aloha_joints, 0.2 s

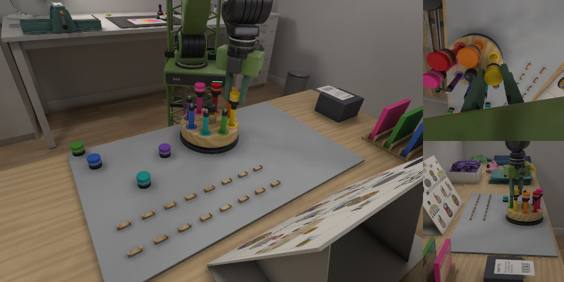R joints -14 29 110 0 42 40, 753 168 139, 0 0 -100, 43 90 0, 30. Torso joints 575. Base. Camera 1386 93 442, -82 3 -57, -1 100 6
[-0.239, 0.507, 1.914, -0.002, 0.725, 0.689, 0.29, 0.575, 0.000, 0.000, 0.000]

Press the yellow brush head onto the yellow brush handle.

[-0.239, 0.515, 1.921, -0.002, 0.709, 0.689, 0.01, 0.575, 0.000, 0.000, 0.000]
